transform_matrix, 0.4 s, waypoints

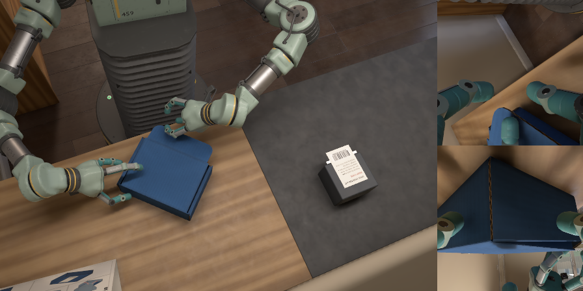R 571 -143 920, -8 80 -60, -85 25 46, 97, tips 0 -57 147, 49 29 147, -48 28 147. L 433 13 922, -40 -58 -71, -3 78 -63, 37, tips 0 26 147, 22 -13 147, -23 -13 147. Base. Camera 980 -70 2024, -36 16 -92, 26 96 6
right matrix: -0.515 -0.853 -0.081 0.571 -0.546 0.254 0.798 -0.143 -0.661 0.455 -0.597 0.920; gripper: 0.097; thumb: 0.000 -0.057 0.147; index: 0.049 0.029 0.147; middle: -0.048 0.028 0.147
left matrix: -0.917 -0.032 -0.397 0.433 0.226 0.779 -0.585 0.013 0.328 -0.626 -0.707 0.922; gripper: 0.037; thumb: 0.000 0.026 0.147; index: 0.022 -0.013 0.147; middle: -0.023 -0.013 0.147
base: 0.000 0.000 0.000

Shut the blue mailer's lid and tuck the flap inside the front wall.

right index: 0.050 0.029 0.147
left matrix: -0.862 -0.002 -0.507 0.426 0.292 0.815 -0.501 0.021 0.414 -0.580 -0.702 0.916; thumb: 0.000 0.026 0.146; index: 0.023 -0.013 0.147; middle: -0.023 -0.012 0.147
